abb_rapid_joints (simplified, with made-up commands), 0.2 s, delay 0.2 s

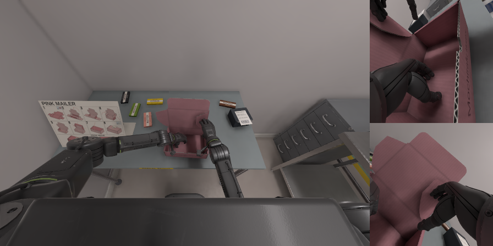R joints -15 1 -13 110 -8 -22 6, 479 -98 146, 58 11 -81, 79 15 59, 69, tips 12 -2 105, 18 79 106, 4 80 105, -10 81 103, -23 81 89. L joints 46 28 -93 83 35 -28 23, 445 25 15, 0 0 -100, -59 81 0, 40, tips 12 -13 104, 18 -66 105, 3 -66 105, -11 -66 102, -23 -68 92. Torso joints 928. Base. Head 0 56. Camera 121 0 736, 56 0 -83, 0 -100 0
T_ROB_R: MoveAbsJ [-15.3,0.9,-13.1,110.2,-8.0,-22.1,5.7], v10, fine, tool0;
T_ROB_R: g_MoveTo 69.0;
T_ROB_R: Set_thumb [12.1,-1.9,104.6];
T_ROB_R: Set_index [18.4,79.2,105.6];
T_ROB_R: Set_middle [3.8,80.2,105.0];
T_ROB_R: Set_ring [-10.4,81.0,102.5];
T_ROB_R: Set_little [-23.2,81.4,89.0];
T_ROB_L: MoveAbsJ [45.7,28.3,-93.4,83.0,35.1,-28.1,23.3], v10, fine, tool0;
T_ROB_L: g_MoveTo 40.3;
T_ROB_L: Set_thumb [12.3,-13.0,104.3];
T_ROB_L: Set_index [18.0,-65.8,105.4];
T_ROB_L: Set_middle [3.3,-65.9,105.3];
T_ROB_L: Set_ring [-10.5,-66.2,102.1];
T_ROB_L: Set_little [-23.2,-67.8,91.6];
Set_torso [927.5];
Set_base [0.0,0.0,0.0];
Set_head [0.0,55.9];

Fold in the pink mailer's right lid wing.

T_ROB_R: MoveAbsJ [-11.3,0.7,-13.2,106.9,-7.4,-22.9,5.7], v80, fine, tool0;
T_ROB_R: g_MoveTo 70.5;
T_ROB_R: Set_thumb [12.1,-1.9,104.7];
T_ROB_R: Set_index [18.4,82.2,104.6];
T_ROB_R: Set_middle [3.8,80.3,105.0];
T_ROB_R: Set_ring [-10.4,81.1,102.5];
T_ROB_R: Set_little [-23.9,81.3,89.1];
T_ROB_L: MoveAbsJ [45.7,27.9,-93.9,82.0,35.8,-28.1,22.9], v20, fine, tool0;
T_ROB_L: g_MoveTo 41.8;
T_ROB_L: Set_thumb [12.5,-12.9,104.4];
T_ROB_L: Set_index [18.0,-68.6,106.0];
T_ROB_L: Set_middle [2.9,-65.8,105.8];
T_ROB_L: Set_ring [-10.5,-66.3,102.1];
T_ROB_L: Set_little [-23.1,-67.7,91.6];
Set_base [0.0,-0.1,0.0];
